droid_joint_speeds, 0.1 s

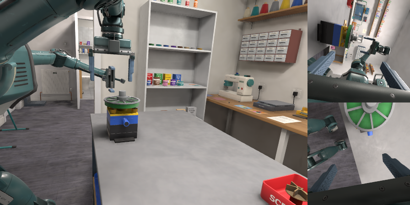R joints 125 34 -99 107 -59 92 -10, 382 -109 257, -1 0 -100, 99 -15 -1, 110. L joints 94 54 -119 58 14 97 161, 500 278 200, -15 -99 1, 1 0 100, 110. Torso joints 366. Base. Camera 203 -714 323, 48 85 -22, 88 -48 6

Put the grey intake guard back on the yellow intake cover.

done
